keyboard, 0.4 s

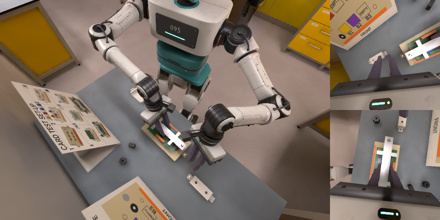R 7 657 248, 24 94 -23, -70 0 -72, 30. L 118 609 93, -13 94 -31, -40 24 88, 25. Base. Camera 754, 1 88 47, 100 -1 0

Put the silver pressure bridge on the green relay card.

R> f8 x6
